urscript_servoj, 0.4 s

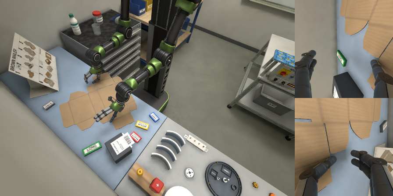R joints -4 3 90 1 -95 28, 556 -222 881, 56 -24 -79, 72 -32 61, 34, tips 0 -26 146, 12 25 147, -12 25 147. L joints -7 18 71 2 -67 -5, 727 133 929, 86 -17 -48, -47 9 -88, 126, tips 0 75 146, 12 -74 147, -12 -74 147. Torso joints 751. Base. Camera 895 521 1711, -49 -29 -82, -59 80 7
servoj([-0.0765, 0.0507, 1.5747, 0.0213, -1.6535, 0.4894]) # right
rq_move(187) # right
set_thumb([0.000, -0.026, 0.146]) # right
set_index([0.012, 0.025, 0.147]) # right
set_middle([-0.012, 0.025, 0.147]) # right
servoj([-0.1138, 0.3059, 1.2388, 0.0342, -1.1753, -0.0882]) # left
rq_move(0) # left
set_thumb([0.000, 0.075, 0.146]) # left
set_index([0.012, -0.074, 0.147]) # left
set_middle([-0.012, -0.074, 0.147]) # left
set_torso([0.751])
set_base([0.000, 0.000, 0.0000])

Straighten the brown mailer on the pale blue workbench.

servoj([-0.0461, 0.0283, 1.5953, 0.0141, -1.6510, 0.3285]) # right
rq_move(180) # right
set_thumb([0.000, -0.029, 0.146]) # right
set_index([0.012, 0.025, 0.146]) # right
set_middle([-0.012, 0.025, 0.146]) # right
servoj([-0.1150, 0.1438, 1.4503, 0.0116, -1.2232, -0.0250]) # left
set_thumb([0.000, 0.081, 0.142]) # left
set_base([0.000, 0.000, -0.0005])
